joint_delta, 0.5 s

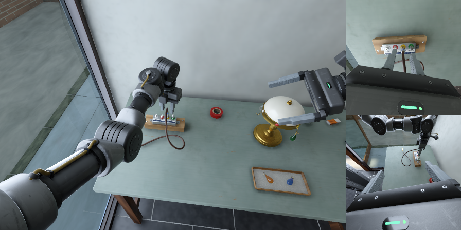R joints 64 59 -47 105 -65 33 -135, 507 -232 360, 5 87 -49, 98 6 19, 110. L joints 51 -12 -4 49 -22 -102 -164, 670 96 114, -1 0 -100, -28 -96 0, 36. Torso joints 816. Camera 127 9 708, 65 8 -76, 12 -99 0

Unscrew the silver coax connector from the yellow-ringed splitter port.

R499500499499501500498500 L558534482333243627453489 T501
